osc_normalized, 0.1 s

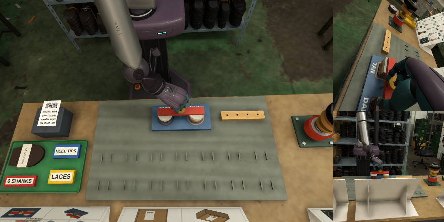R 417 136 965, -1 0 -100, 26 97 0, 28, tips 15 13 124, 18 69 124, 7 44 74, -10 40 66, -21 39 60. Base. Camera 735 142 1634, -39 -6 -92, 0 100 -7

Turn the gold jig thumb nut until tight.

[0.000, 0.000, 0.000, 0.000, 0.000, 0.000, 0.25, 0.000, 0.000, 0.000, 0.004, 0.016, -0.001, 0.000, 0.000, 0.000, 0.000, 0.000, 0.000, 0.000, 0.000, 0.000, 0.000, 0.000, 0.000]
